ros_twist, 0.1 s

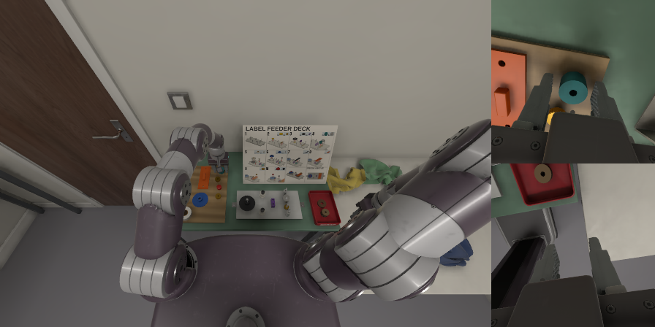R 225 -405 1045, 1 0 -100, 1 -100 0, 39. L 538 128 879, 1 0 -100, 0 -100 0, 48. Base. Head 0 55. Camera 15 -1 1685, 57 0 -82, 0 -100 0

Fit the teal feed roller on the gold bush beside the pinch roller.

right_twist: {linear: {x: 0.000, y: 0.000, z: 0.000}, angular: {x: 0.00, y: 0.00, z: 0.00}}
right_gripper: {position: 0.039}
left_twist: {linear: {x: -0.001, y: 0.003, z: -0.001}, angular: {x: 0.00, y: 0.00, z: 0.00}}
left_gripper: {position: 0.008}
cmd_vel: {linear: {x: 0.000, y: 0.000}, angular: {z: 0.00}}
head: {pan: 0.00, tilt: 0.00}
